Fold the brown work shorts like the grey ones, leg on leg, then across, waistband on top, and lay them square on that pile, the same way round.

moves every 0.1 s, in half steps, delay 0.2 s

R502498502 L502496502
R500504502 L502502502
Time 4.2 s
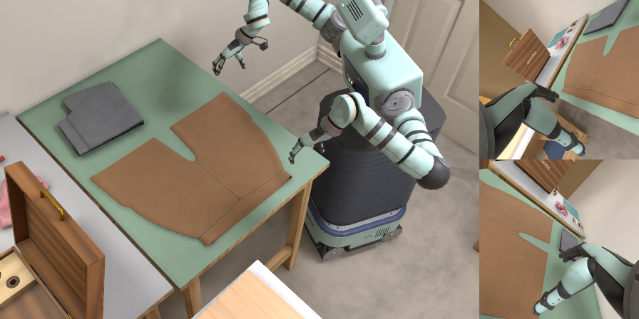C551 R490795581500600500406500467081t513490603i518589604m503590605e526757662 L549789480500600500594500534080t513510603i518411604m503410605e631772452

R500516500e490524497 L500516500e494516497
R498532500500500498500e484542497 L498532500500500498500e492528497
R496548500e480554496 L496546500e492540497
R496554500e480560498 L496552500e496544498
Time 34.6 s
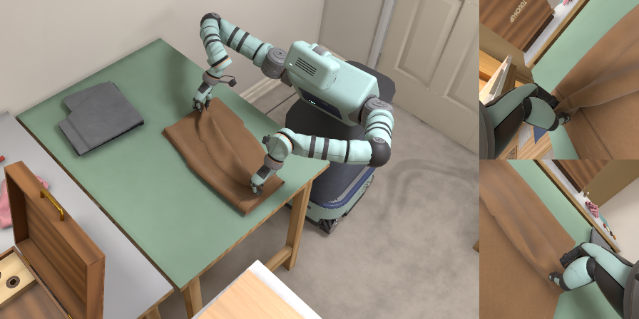C551 R465844580504600503422505438000t515534603i518548606m501546605e471810667 L515844487504600503572495569000t515466603i519454607m504462604e606801495

R502508500505500494500t503533480 L502508500504500496500t503464478
R504502500505500494500t502525487i498479489m503491495 L504502502505500494500t502473486i496523488m500505496
R506496503504500496500t499510497i499491496m503497498 L506496503505500494500t499487496i498511495m500498499
R506492505504500496500t498491501i500505499m501507500 L506494503505500494500t498505500i499496498m500487501
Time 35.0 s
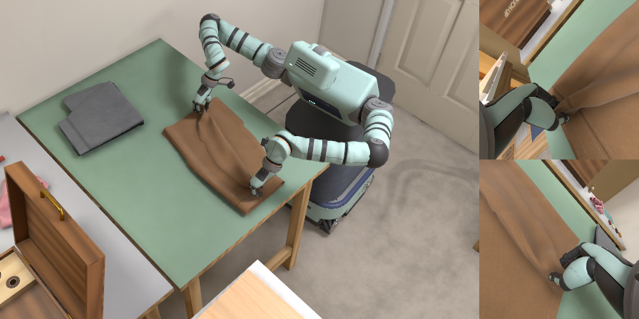C551 R465847580509599507422511438000t515534603i518548606m501546605e470810666 L515847487507599507572490569000t515466604i519454607m504462604e604802495

R506492505505500494500t497495501i499501499m501503500 L506494505507500495500t497502501i498501498m500492501
R506492503505500492500t497489501i500507500m501508500 L506494505507500495500t497508501i499496498m501489501
R506492503505500494500t498495501i500503500m501504500 L506492505504500496500i499497499m500495501
R506492503505500494500t500492500i500507500m500508500 L506492505504500496500t499510500i499491499m500492500
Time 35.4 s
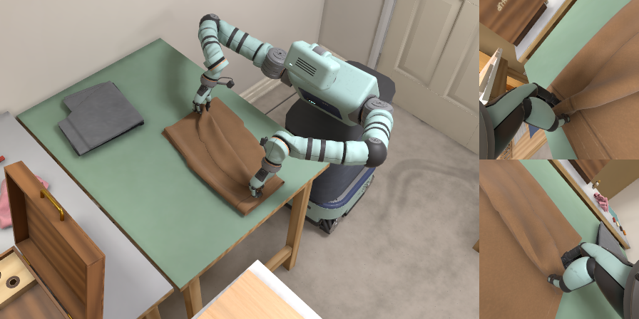C551 R466846581514598511423517439011t513528604i518551605m503551605e470810665 L516846488512599512571483568006t513470605i518451605m503451605e603802495

R506492503505500494500t500498500i500502500m500502500 L506492505505500494500t500503500i500497501m500498500
R506492503505500494500t500494500i500507500m500506500 L506494503507500495500t501506500i501494501m500494500
R506492505505500494500t500498500i500502500m500502500 L508494503507500495500t501502500i501498501m500497500
R510492505505500494500t500493500i500507500m500507500 L509492507505500494500t501507500i500493500m500492500
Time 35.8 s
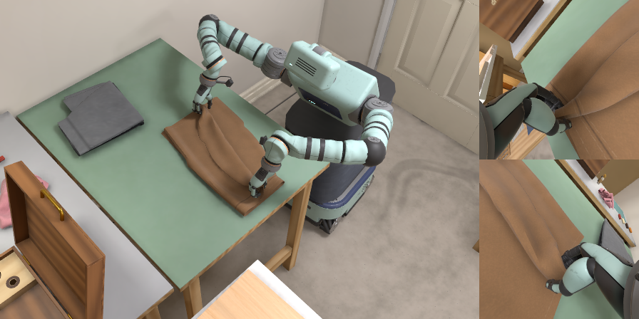C551 R467845581517598514424522439022t512522604i518557605m503557605e469810664 L517845489515598515570478568019t512477605i517445605m503446605e602801496

R513492507507500495500t500498500i500502500m500502500 L511492513505500494500t500501500i500499500m500498500
R513492509507500495500t500493500i500506500m500506500 L511492515505500494500t500506500i500494500m500494500
R515494509505500494500t500498500i500501500m500501500 L511494515505500494500t500502500i500499500m500499500
R517494510505500494500t500493500i500506500m500506500 L513494515507500495500t500507500i500493500m500494500
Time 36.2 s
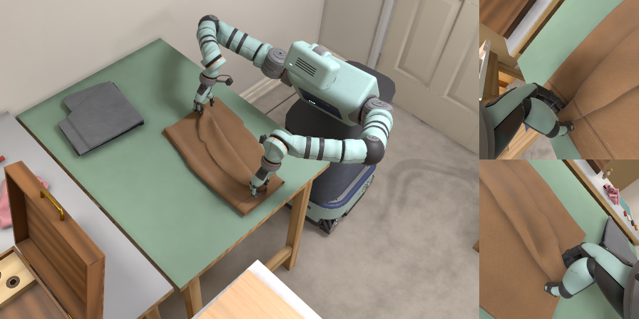C551 R468844583522596518425528440033t512517604i518562605m503562605e469809663 L518844490520596519569472567028t513481605i518440605m503440605e601800497

R517492510505500494500t500498500i500502500m500502500 L514494517507500495500t500502500i500499500m500499500
R517492512505500494500t500493500i500507500m500507500 L516492518505500494500t500506500i500494500m500494500
R519492512505500494500t501498500i500502500m500502500 L516492520504500496500t500502500i500499500m500499500
R521492512505500494500t501493500i500506500m500506500 L514492519505500494500t500507500i500493500m500494500
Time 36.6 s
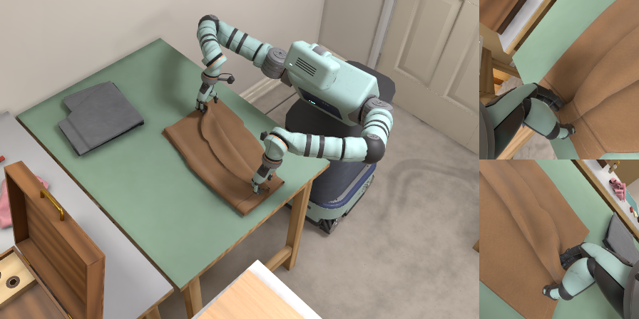C551 R472844585526594521426533441042t512512604i518567605m503567605e469809663 L521844494524594523568467565038t513486605i518436606m503435605e602799497

R521492512505500494500t500498500i500501500m500502500 L516494520507500495500t500502500i500498500m500499500
R521494514505500494500t500493500i500506500m500507500 L516494522507500495500t500506500i500494500m500494500
R521492512505500494500t500498500i500502500m500502500 L516492524505500494500t500502500i500498500m500498500
R521492512505500494500t500493500i500507500m500507500 L516492526505500494500t500507500i500493500m500493500
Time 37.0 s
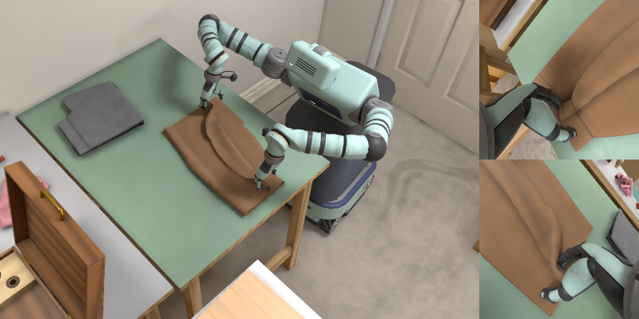C551 R476843588530592524428539443053t513507605i518572605m503572605e469809664 L524843498527592527566462564047t512491605i518431606m503431605e603798497

R523494514505500494500t500497500i500503500m500502500 L518494524507500495500t500503500i500497500m500497500
R523494514t500492500i500507500m500507500 L518496524t500507500i500493500m500492500
R523494514502500498500t500489499i500510499m500511500 L518494524t500511500i500489500m501486500
R525494516t500490499i500510499m500511500 L520494524t500514498m501481498
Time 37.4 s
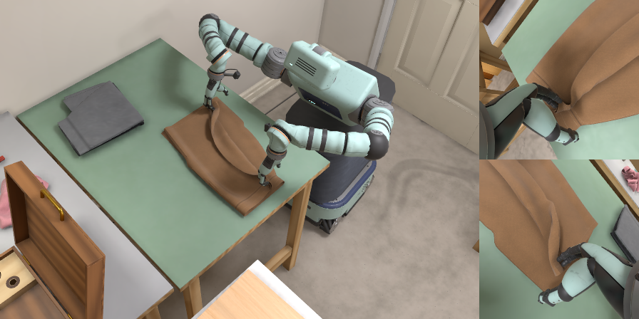C551 R480842591534590527429543444064t513501605i518578606m503578605e470809665 L527842504531590530565457563058t512496605i518425606m503425605e604796498

R525494516t500494499 L520496526i500491498m501483498
R525494514 L520496526m500489498
R525496514 L520496524i500497499m500495499
R523496514 L518496522m500499500
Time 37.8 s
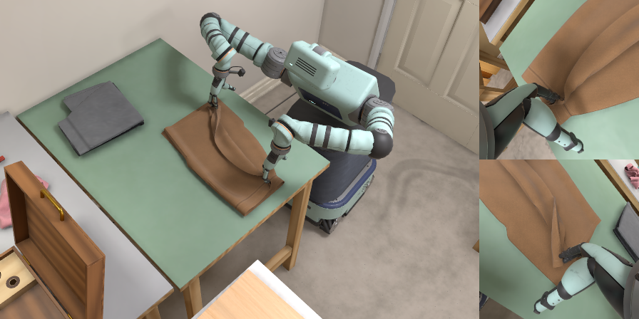C551 R485841594534590527429544444081t513490603i518589604m503589606e471809667 L531841509531590530565457563080t512509603i518413605m504405604e608794498

R521494514 L516496522m500503501
R519494512 L514496521m500505501
R517496510 L514496519m500506501
R515496509 L513496515m500505501
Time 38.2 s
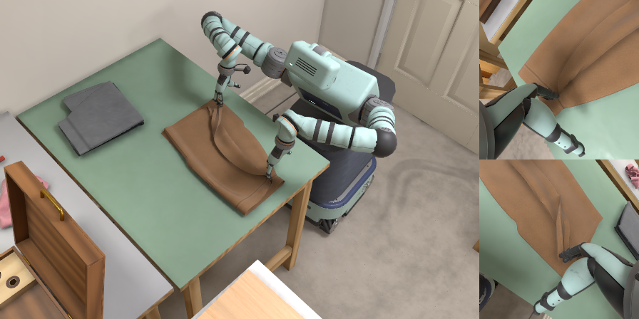C551 R490841597534590527430544444081t513490603i518589604m503589605e472809669 L535841515531590530565457563080t512511603i518411604m504404604e610793498

R515496507 L511496515m500504501
R513496507 L509496513
R513496507 L509496513
R512496505 L509496511
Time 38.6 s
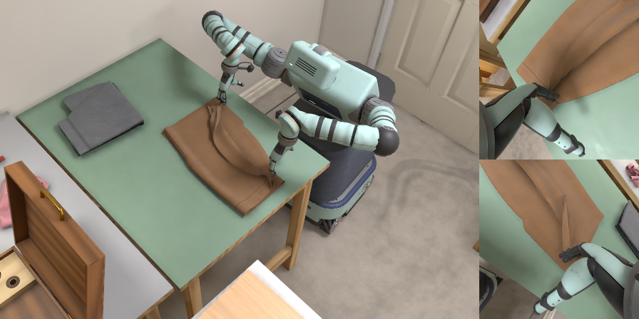C551 R493841599534590528430544444081t513490603i518589604m503589605e472809670 L537841518531590530565457563080t512511603i518411604m504409605e611792498

R510496505 L507496509
L505496507
hold
L502498500
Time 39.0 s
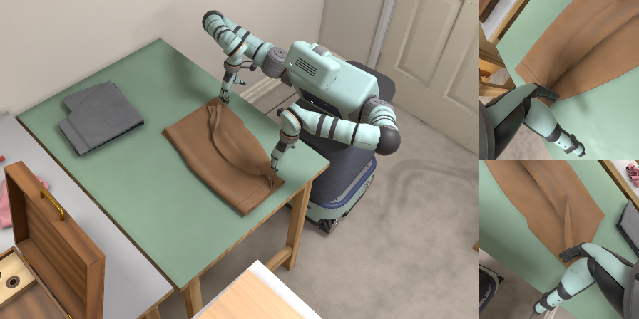C551 R495841600534590528430544444081t513490603i518589604m503589605e472809670 L538841520531590530565456563080t512511603i518411604m504410605e612791499

hold
hold
hold
R506478499 L500484504
R509460493 L495470510
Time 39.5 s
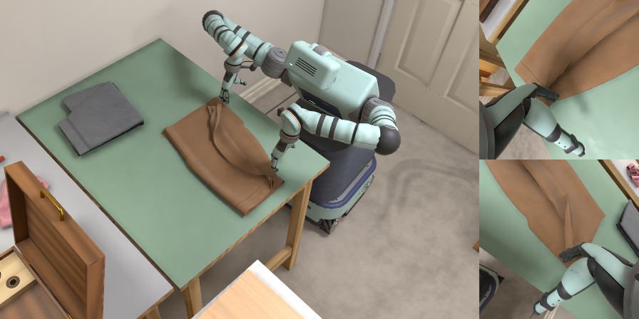C551 R495840600534590528430544444081t513490603i518589604m503589605e472809670 L538840520531590530565456563080t512511603i518411604m504410605e612791499

R511452487498500502500 L489462511
R510452483e491480463 L485460511
R505462470 L477468510e467500509
R500474458 L467476507e459506508
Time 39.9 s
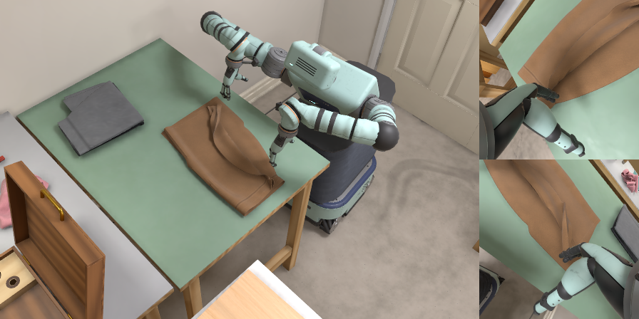C551 R496832597534590527429543444081t513490603i518589604m503589605e471806664 L535834522531590530565456563080t512511603i518411604m504410605e609788502

R486482438 L452484502
R471484421 L440486498
R460488412 L432490494
R454492407 L429494489
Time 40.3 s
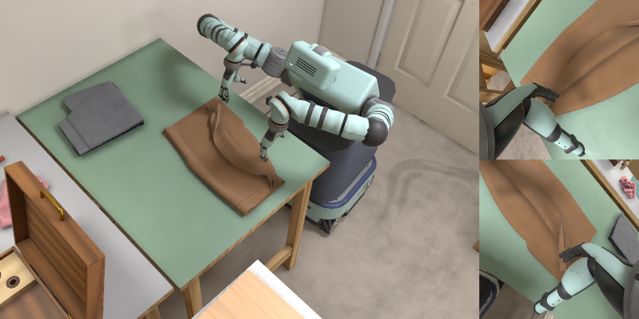C551 R493827584534590527429544444081t513490603i518589604m503589605e468802651 L524830522532590531564456562080t512511603i518411604m504410605e598788505

R456498412 L433500486
R461506422 L442508481
R464524432 L452522479
R469540443 L461536482
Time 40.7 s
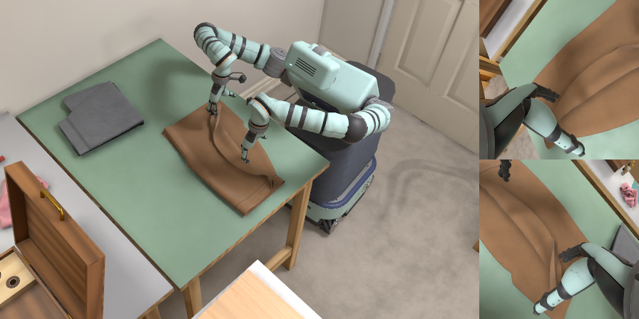C551 R482828563534590527430544444081t513490603i518589604m503589605e467800635 L508831518532590531564456562080t512511603i518411604m504410605e584792511

R481548464 L477540490
R493546485 L492536497
R502540498 L502530504
R506534503 L505524507
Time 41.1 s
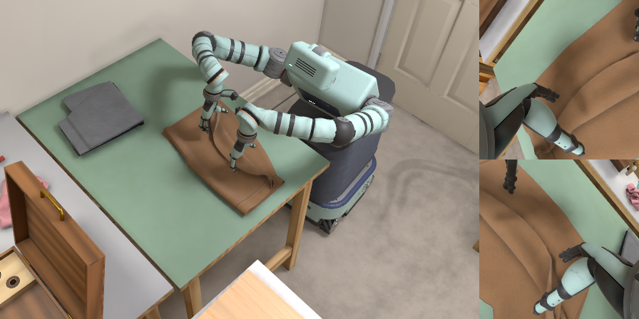C551 R478839556534590527429543444081t513490603i518589604m503589605e465805629 L503840516532590531565456562080t512511603i518411604m504410605e579797511

R506518503 L506512505
R504504500 L504502500
hold
hold
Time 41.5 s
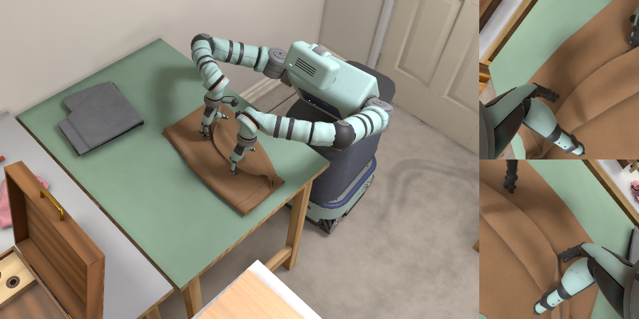C551 R478843556534590527429543444081t513490603i518589604m503589605e464807630 L503843517531590530565456563080t512511603i518411604m504410605e580799510

R506498505 L506498505
R511498509 L511498509
R515498511 L515498511
R517498514500500498500 L515500513
R517498516 L517500514
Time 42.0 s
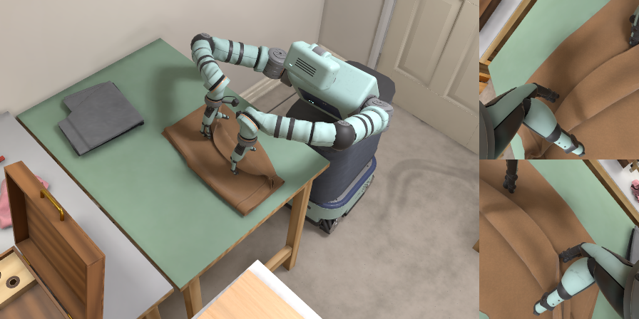C551 R479843557534590527429543444081t513490603i518589604m503589605e464807631 L504843518531590530565456563080t512511603i518411604m504410605e581798509

R518498518 L519498516
R522496520 L522496518
R524496522 L524496520
R524496524 L524496520500498500500
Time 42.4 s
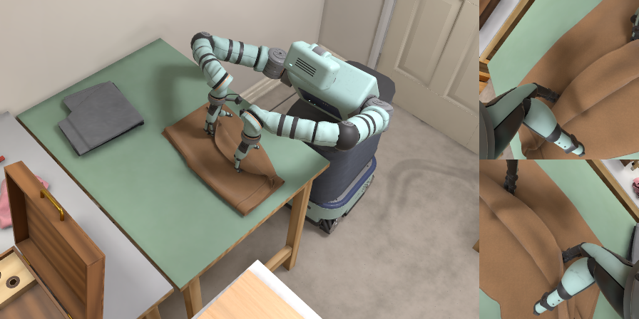C551 R483844561535590527430544444081t513490603i518589604m503589605e464807634 L508844522531590530565457563080t512511603i518411604m504410605e584797508

R524496526 L526498522
R525496528 L528498523500500500500
R525496530 L528496525
R525496530 L530496525
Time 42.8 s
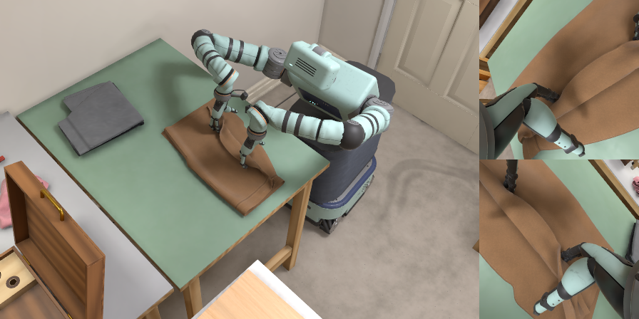C551 R488844566534590527430544444081t513490603i518589604m503589605e464807638 L513844526531590530564457563080t512511603i518411604m504410605e588794507

R527496533 L530496525
R527496533 L530496523
R525496530 L530496523
R525496530502500500500 L530496525
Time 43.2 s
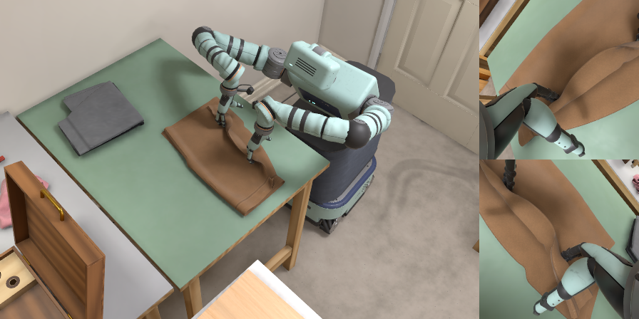C551 R493843573534590526430543444081t513490603i518589604m503589605e464807643 L519844532531590530565457563080t512511603i518411604m504410605e592792506

R525496532 L530496525
R523496530 L528496523
R522494528 L528496521
R520492526 L526494519
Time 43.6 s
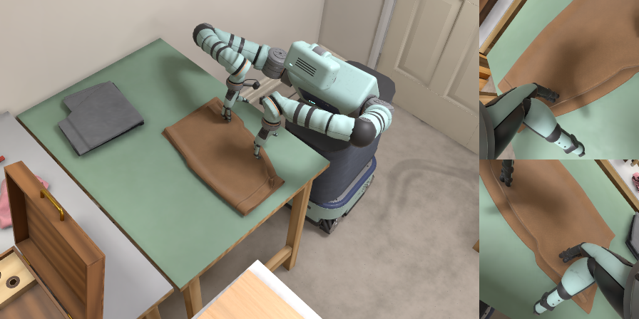C551 R498843580534590527429543444081t513490603i518589604m503589605e465807647 L525844537531590530565457563080t512511603i518411604m504410605e595789506

R520492526 L524492518
R518492524 L522492518
R516492522 L521492516
R514492519 L519492512
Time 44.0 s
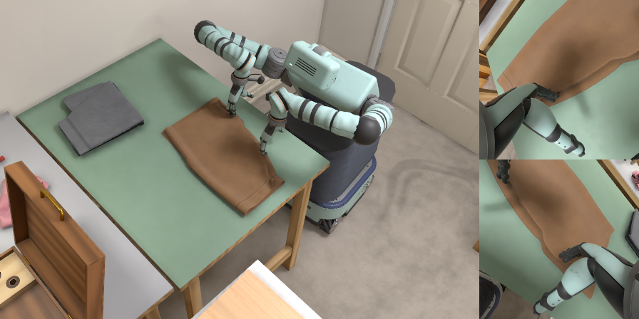C551 R502842586534590527429544444081t513490603i518589604m503589605e466806651 L530843541531590530564457563080t512511603i518411604m504410605e598787506

R514492517 L517492510
R513494515 L515494509
R509494511 L513494509
R505494507
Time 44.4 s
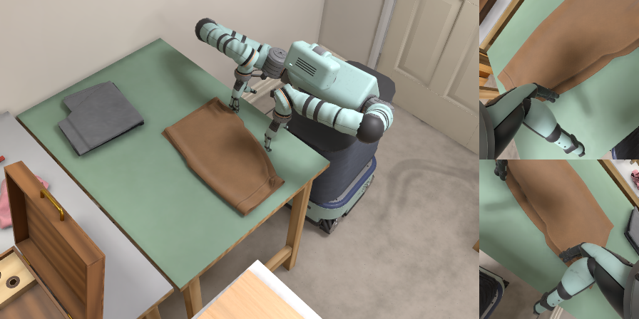C551 R505841590534590527429544444081t513490603i518589604m503589605e467806653 L534842544531590530564457563080t512511603i518411604m504410605e600786506

R504496502
hold
hold
hold
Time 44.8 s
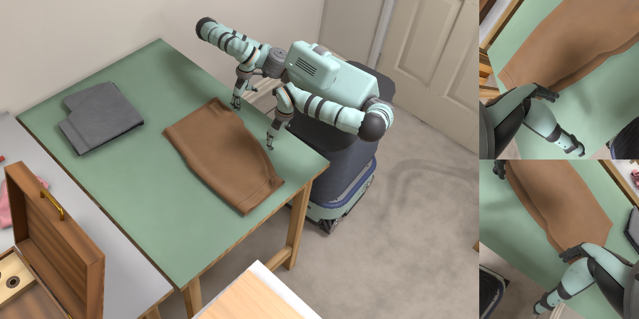C551 R506841591534590527429544444081t513490603i518589604m503589605e467806654 L535841544531590530564457563080t512511603i518411604m504410605e600785506

R500488498e502494498 L501484492e499510492
R496478496 L498472482e499516488
R493472493 L495468469e503514488
R489474491 L492468459
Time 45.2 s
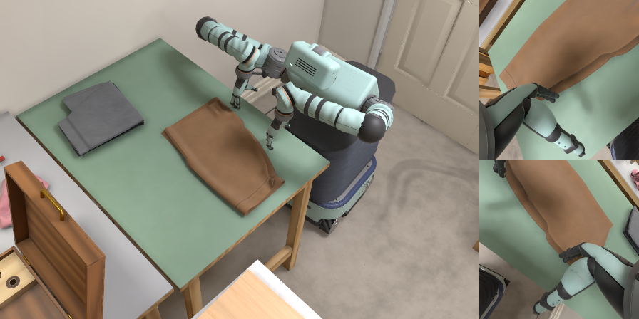C551 R505838590534590527430544444081t513490603i518589604m503589605e467805654 L534838542531590530564457563080t512511603i518411604m504410605e601787505

R483482486 L488476451
R475490484500498502500 L483484440
R470494479500496502500 L481490428
R466494477498494500500 L477492420
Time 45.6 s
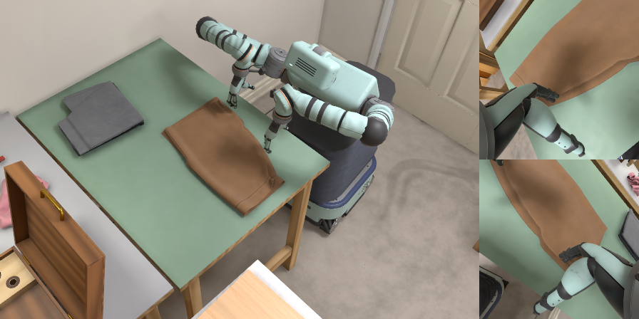C551 R501836588534590528430544444081t513490603i518589604m503589605e467804653 L531834531531590531564456563080t512511603i518411604m504410605e602788503

R464498479498492500500 L479492418
R465502485500492502500 L485494420
R469510489500492502500 L493504423
R475518492500492502500 L500514430
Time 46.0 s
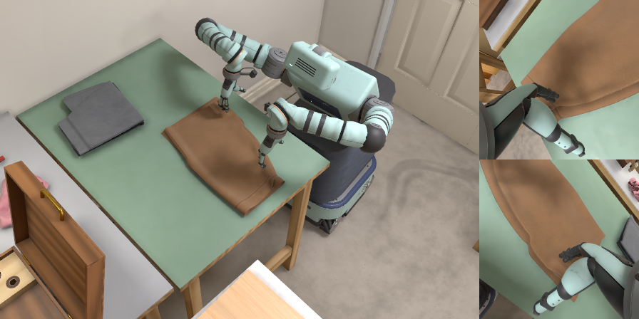C551 R492836583533590529433544440081t513490603i518589604m503589605e467805652 L526833513531590531564456563080t512511603i518411604m504410605e601793501

R486522497500496500500 L505526450
R496522504 L507534470
R501520508 L511534491
R503514508 L514528503
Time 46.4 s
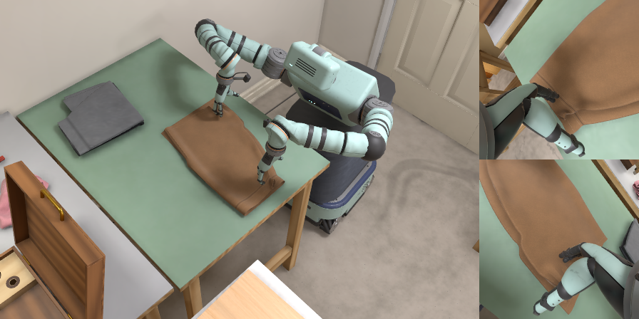C551 R488841582532590530435544438081t513490603i518589604m503589605e466807654 L526839501531590531564456563080t512511603i518411604m504410605e602799497

R503506506 L510514505
R504500502
L502498500
hold
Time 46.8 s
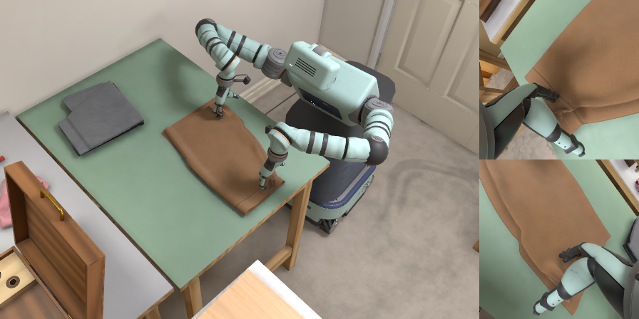C551 R488844583532590530435544438081t513490603i518589604m503589605e467808655 L528843502531590530564457563080t512511603i518411604m504410605e604800496

hold
hold
R500496500
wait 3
R501498506 L506498503500502500500
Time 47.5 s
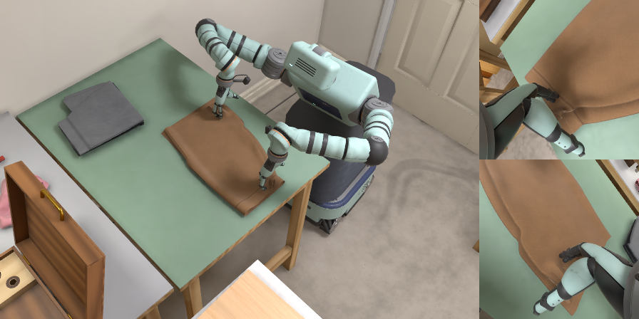C551 R488844583532590530435544438081t513490603i518589604m503589605e466808655 L527843502531590530564457563080t512511603i518411604m504410605e604801496

R501498512 L512498505
R503498516500498500500 L513498507
R502498518 L515498509
R500498522 L517500510
R500498524 L519500510
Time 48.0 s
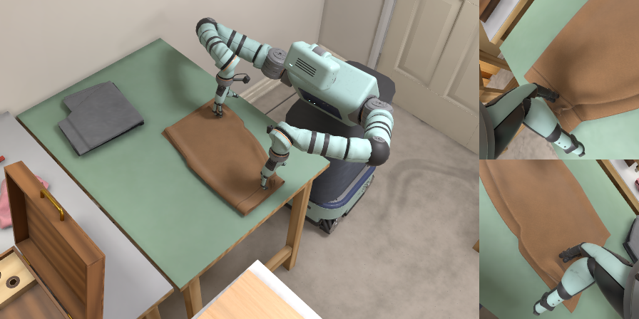C551 R488844586531590530436543437081t513490603i518589604m503589605e468809659 L529843503531590530565457562080t512511603i518411604m504410605e606800495

R502498526 L521498510
R501498530 L523498512
R499496532 L525496512m500501500
R499496532 L525496512
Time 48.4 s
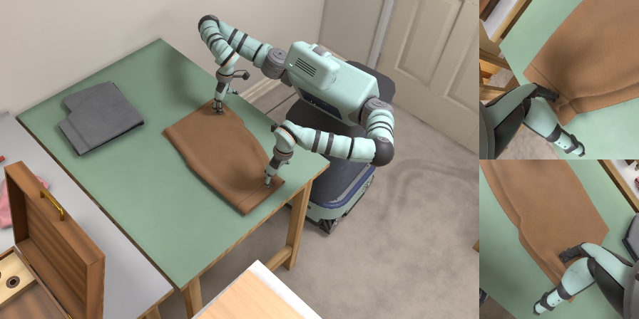C551 R488844591531590530436543437081t513490603i518589604m503589605e470809665 L533844505531590530565457562080t512511603i518411604m504410605e610800494

R499496534 L527496513
R499496536 L527496515m499501500
R499498536 L527496515
R499498536 L527496513
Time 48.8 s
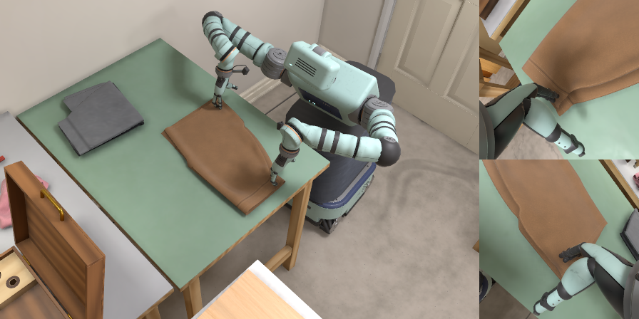C551 R487844599531590530436543437081t513490603i518589604m503590605e474810673 L539844507531590530565457563080t512511603i518411604m504410605e615799494

R499496536 L527494513
R499494534 L527490513m501500500
R499494532 L523488510
R499492528 L519488510
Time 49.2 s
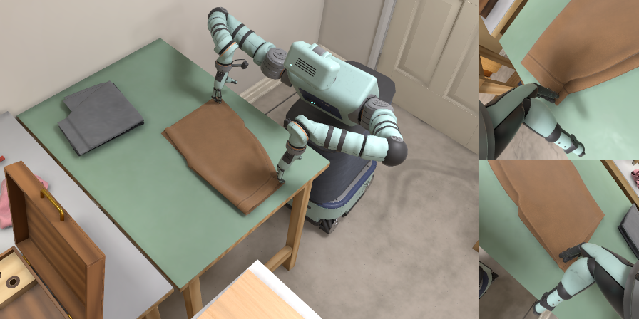C551 R486844606531590530436543437081t513490603i518589604m503590605e480812682 L544843510531590530565457563080t512511603i518411604m503411605e620798494

R498490522 L517486510
R498486518 L513484507
R499482514 L512484505
R499478512 L510482505
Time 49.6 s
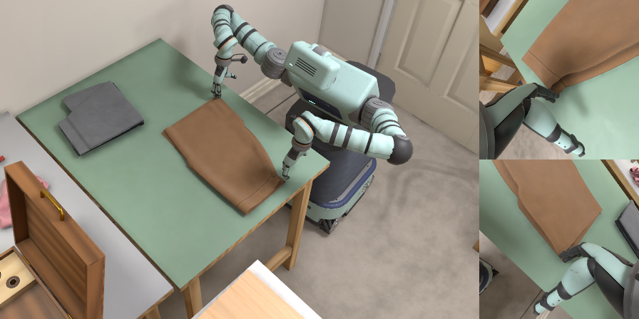C551 R485843612531590530436544437081t513490603i518589604m503590605e484813686 L548841512531590530565457563080t512511603i518411604m504411605e622797494

R499480510 L508484505
R501484506e508482501 L506486505
R502488502e508480501
hold
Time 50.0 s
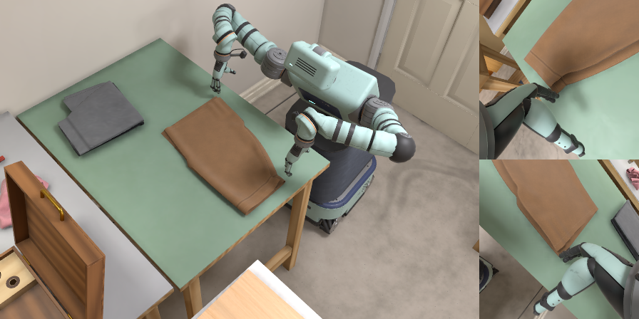C551 R485839614531590530436543437081t513490603i518589604m503590605e486811688 L549838513531590530565457562080t512511603i518411604m504411605e624795495

hold
hold
hold
hold
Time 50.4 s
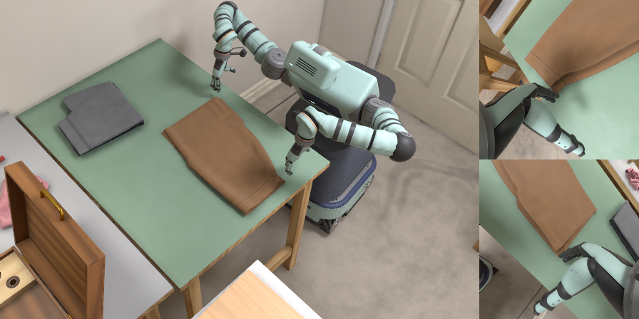C551 R485839614531590530436544437081t513490603i518589604m503590605e486810688 L549837513531590530565457562080t512511603i518411604m504411605e623795495

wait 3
R504494502500500502500e500492498 L504494500
R506480505e521454508 L504478502498500502500e500486504
R506462505498500502500e541410514 L506458505e503464512
R506450505e543390512 L507446507e505448516
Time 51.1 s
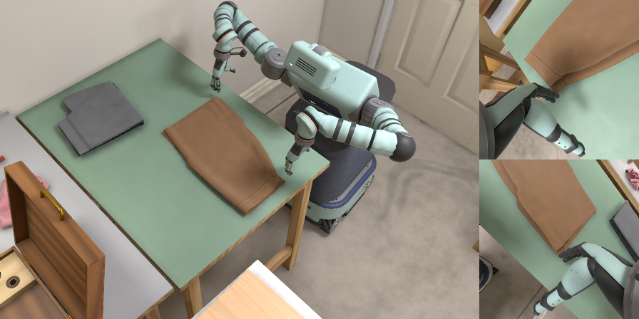C551 R485838615531590530436543437081t513490603i518589604m503590605e489806689 L550837513531590530565457563080t512511603i518411604m504411605e624793496

R504450504e532394503 L506450503e501448516
R500460500e520404496 L500464498e497456512
R496476496e511420491 L497480494e495466508
R496492496502500498500e507448487 L496498496502500498500
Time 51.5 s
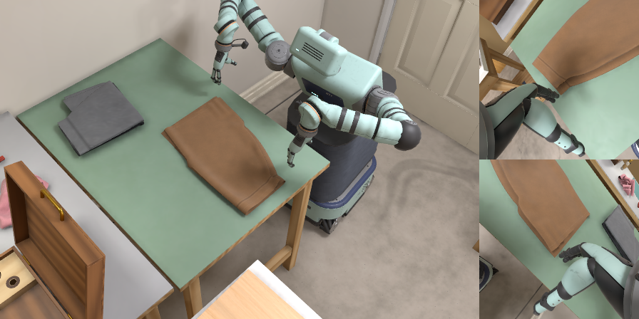C551 R486826615530591530435542437081t513490603i518589604m503590605e498783691 L550825514531591529565458563080t512511603i518411604m504411605e625781500

R500502498e503480488
R500500498 L500500498
hold
hold
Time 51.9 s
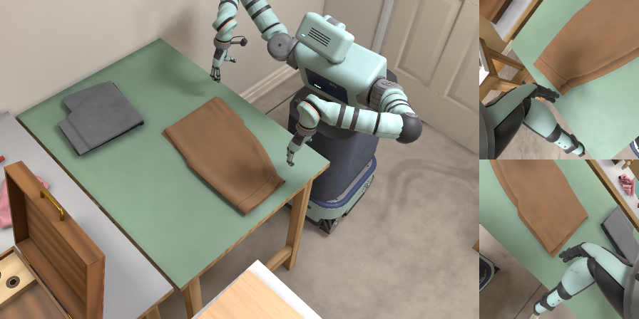C551 R485827614531590531436544437081t513490603i518589604m503590605e499776690 L549825513532590530565456562080t512511603i518411604m504411605e624780500

hold
B500501499
B500505494
B500512484
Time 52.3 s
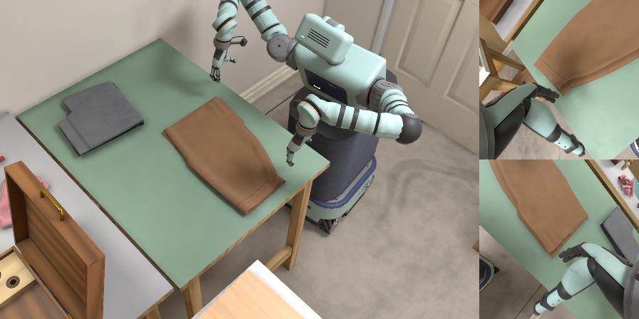C551 R485826615531590530436544437081t513490603i518589604m503590605e500776690 L549825513532590530565456562080t512511603i518411604m504411605e625780500

B500520473
B500528462
B501535453
L504498498 B501542445
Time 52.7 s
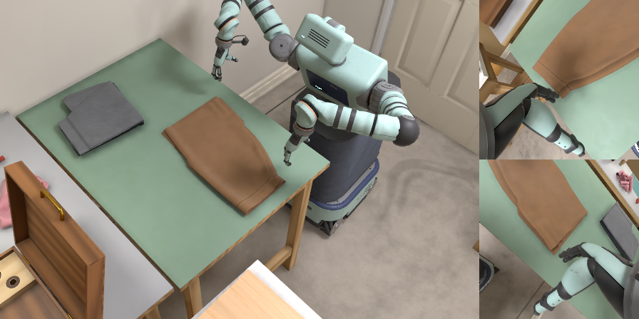C551 R489826618533590529432544441081t513490603i518589604m503590605e511776693 L547825513534590528569456558080t512511603i518411604m504411605e621780494

B502547437
B502551431
B502554428
B503556425
